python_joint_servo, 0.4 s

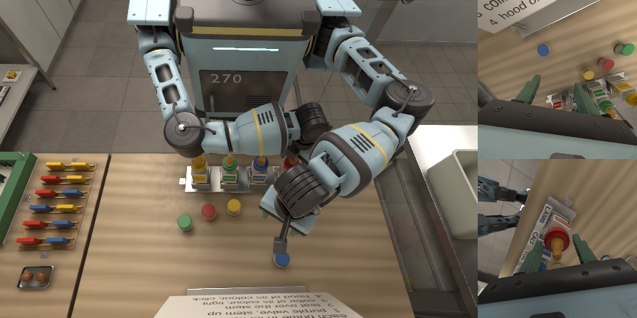R joints 87 -13 -84 88 -103 98 146, 301 158 160, 0 0 -100, 73 68 0, 58. L joints 110 17 -95 75 100 -92 -157, 520 79 256, 0 1 -100, -57 -82 -1, 64. Torso joints 512. Base. Camera 678 -50 863, -48 5 -88, 2 100 4
right.servo_j([1.513, -0.229, -1.466, 1.528, -1.789, 1.712, 2.552])
right.gripper.move(0.058)
left.servo_j([1.912, 0.295, -1.655, 1.311, 1.741, -1.599, -2.735])
left.gripper.move(0.064)
torso.move(0.512)
base.move(0.000, 0.000, 0.000)

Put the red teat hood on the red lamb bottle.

right.servo_j([1.728, -0.145, -1.434, 1.638, -1.559, 1.705, 2.492])
right.gripper.move(0.064)
left.servo_j([1.906, 0.290, -1.657, 1.305, 1.740, -1.596, -2.737])
torso.move(0.513)
